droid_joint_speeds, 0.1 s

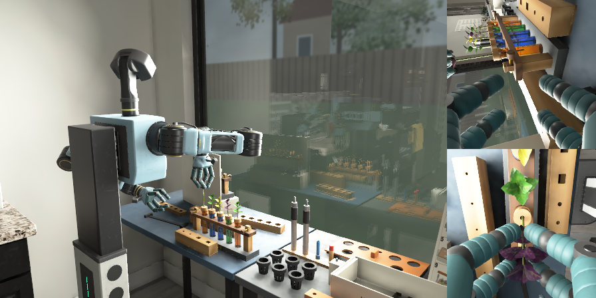R joints 83 30 -89 119 84 -93 -91, 356 -54 244, 0 -4 -100, -100 0 0, 2, tips 19 -8 131, 19 10 130, -19 13 131, -19 -12 131. L joints -40 55 -8 114 -43 43 58, 289 151 130, 30 -92 -25, 1 26 -97, 30, tips 19 23 131, 19 -23 131, -19 -23 131, -19 23 131. Torso joints 804. Base. Camera -636 -1184 673, 69 70 -18, 71 -71 -2

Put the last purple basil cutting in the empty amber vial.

[-0.19, -0.02, -0.17, -0.10, -0.27, 0.17, -0.04, 1.00, 0.000, 0.000, 0.000, 0.000, 0.000, 0.000, 0.000, 0.000, 0.000, 0.000, 0.000, 0.000, 0.00, 0.00, 0.00, 0.00, 0.00, 0.01, 0.00, 0.73, 0.000, 0.000, 0.000, 0.000, 0.000, 0.000, 0.000, 0.000, 0.000, 0.000, 0.000, 0.000, 0.000, 0.000, 0.000, 0.00]
